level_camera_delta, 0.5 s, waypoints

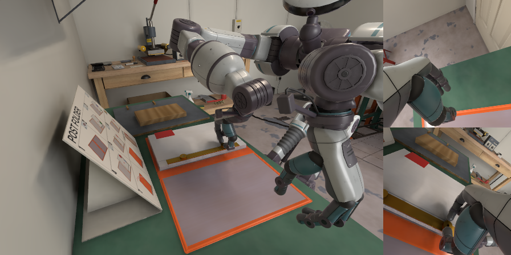R 104 406 627, 0 100 -2, -29 2 96, 8, tips 24 38 134, 27 75 135, 9 56 79. L 191 324 285, -32 90 30, -55 -44 71, 41, tips 22 -28 153, 30 -88 154, 6 -89 154. Base. Camera 434, -2 46 89, 100 5 0

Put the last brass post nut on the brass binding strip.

R499502496500631498492t501510495i502490495m500500500 L500501500500500500500t500500500i500500500m500500500 B500500500
